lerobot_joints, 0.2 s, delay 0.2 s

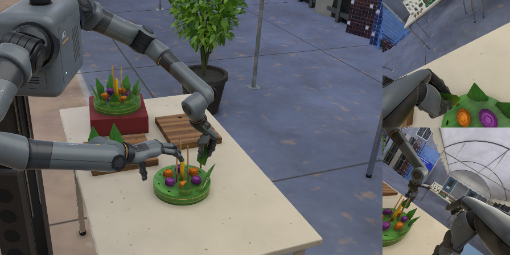R joints -15 72 -23 122 -136 3 -164, 418 -160 272, 37 35 -86, 76 42 50, 96, tips 17 -13 122, 29 106 123, 6 107 125, -18 107 121. L joints 47 43 -69 72 -135 65 -90, 550 175 113, -22 -18 -96, -72 -63 28, 3, tips 17 -36 123, 24 -56 124, 6 -55 125, -14 -43 56. Torso joints 867. Base. Camera 547 -1357 1038, -3 88 -47, 100 5 3
{"right_j1.pos": -15.4, "right_j2.pos": 72.0, "right_j3.pos": -22.7, "right_j4.pos": 122.2, "right_j5.pos": -135.9, "right_j6.pos": 2.7, "right_j7.pos": -164.1, "right_grip.pos": 100, "right_thumb_x.pos": 16.9, "right_thumb_y.pos": -12.8, "right_thumb_z.pos": 121.9, "right_index_x.pos": 29.1, "right_index_y.pos": 106.0, "right_index_z.pos": 123.5, "right_middle_x.pos": 5.6, "right_middle_y.pos": 107.1, "right_middle_z.pos": 124.6, "right_ring_x.pos": -18.0, "right_ring_y.pos": 106.9, "right_ring_z.pos": 121.1, "left_j1.pos": 47.0, "left_j2.pos": 42.9, "left_j3.pos": -69.4, "left_j4.pos": 72.4, "left_j5.pos": -135.3, "left_j6.pos": 65.3, "left_j7.pos": -90.2, "left_grip.pos": 3, "left_thumb_x.pos": 16.7, "left_thumb_y.pos": -36.1, "left_thumb_z.pos": 123.1, "left_index_x.pos": 24.3, "left_index_y.pos": -55.8, "left_index_z.pos": 124.3, "left_middle_x.pos": 5.6, "left_middle_y.pos": -55.3, "left_middle_z.pos": 124.6, "left_ring_x.pos": -13.6, "left_ring_y.pos": -42.9, "left_ring_z.pos": 56.1, "t1.pos": 867.2, "forward.pos": 0.0, "left.pos": 0.0, "turn_left.pos": 0.0}

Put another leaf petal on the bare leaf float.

{"right_j1.pos": -15.4, "right_j2.pos": 72.1, "right_j3.pos": -22.8, "right_j4.pos": 122.2, "right_j5.pos": -135.9, "right_j6.pos": 2.6, "right_j7.pos": -164.0, "right_grip.pos": 100, "right_thumb_x.pos": 16.8, "right_thumb_y.pos": -12.7, "right_thumb_z.pos": 121.9, "right_index_x.pos": 29.1, "right_index_y.pos": 105.9, "right_index_z.pos": 123.5, "right_middle_x.pos": 5.6, "right_middle_y.pos": 107.0, "right_middle_z.pos": 124.6, "right_ring_x.pos": -18.0, "right_ring_y.pos": 106.8, "right_ring_z.pos": 121.1, "left_j1.pos": 46.6, "left_j2.pos": 42.4, "left_j3.pos": -69.6, "left_j4.pos": 71.8, "left_j5.pos": -136.0, "left_j6.pos": 64.5, "left_j7.pos": -89.7, "left_grip.pos": 0, "left_thumb_x.pos": 18.9, "left_thumb_y.pos": -55.7, "left_thumb_z.pos": 115.3, "left_index_x.pos": 23.3, "left_index_y.pos": -44.9, "left_index_z.pos": 119.8, "left_middle_x.pos": 5.6, "left_middle_y.pos": -45.3, "left_middle_z.pos": 119.5, "left_ring_x.pos": -13.4, "left_ring_y.pos": -42.4, "left_ring_z.pos": 56.2, "t1.pos": 867.3, "forward.pos": 0.0, "left.pos": 0.1, "turn_left.pos": 0.0}
